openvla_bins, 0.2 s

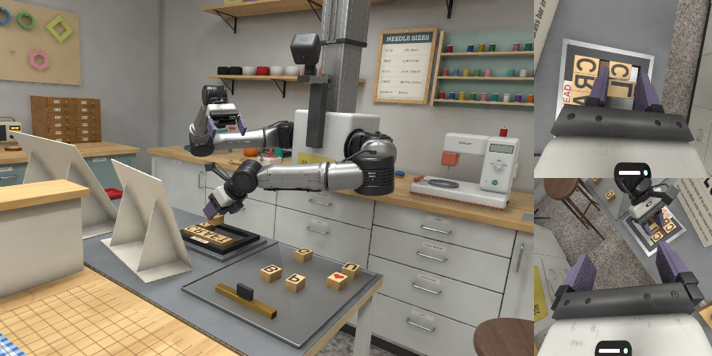R -126 -156 1215, 34 78 -53, -90 11 -42, 94. L -154 98 1099, -60 59 54, 59 -13 80, 41. Base. Camera 409, 6 -98 -20

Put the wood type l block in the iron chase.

128 128 128 128 128 128 255 128 130 129 128 128 128 81 128 128 128
